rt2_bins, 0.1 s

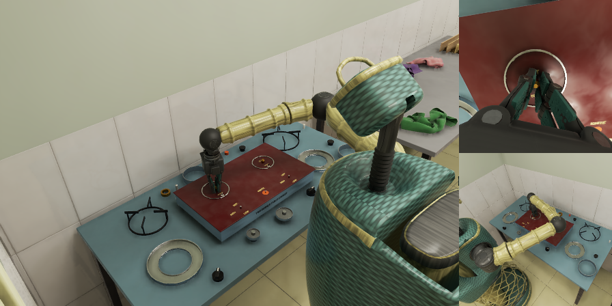R 721 54 98, 0 0 -100, -35 -94 0, 11. Base. Camera -328 695 1080, 68 -47 -56, -60 -80 -6

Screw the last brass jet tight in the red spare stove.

0 128 128 128 128 128 122 238 128 128 128
